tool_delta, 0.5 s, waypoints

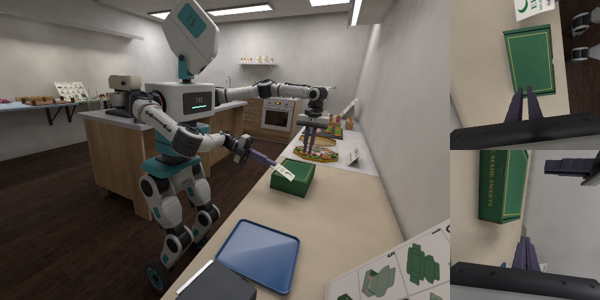R 211 338 773, 81 24 -53, 20 -97 -12, 0. L 403 318 907, 0 100 0, -86 0 52, 12. Base. Camera 1290, 1 34 94, 100 -4 0

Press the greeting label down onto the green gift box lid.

R629498518501503500500 L500500500500500500500
